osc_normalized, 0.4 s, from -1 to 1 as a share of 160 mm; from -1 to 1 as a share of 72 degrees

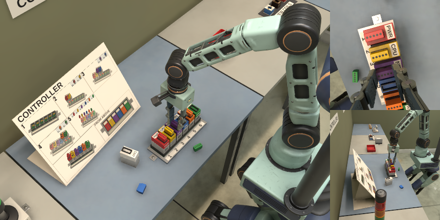R 390 148 114, 1 0 -100, 100 0 1, 31. Base. Camera -85 769 1167, 40 -47 -79, -76 -65 0

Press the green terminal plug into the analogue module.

[-0.001, 0.000, 0.016, 0.000, -0.001, -0.003, 0.35, 0.000, 0.000, 0.000]
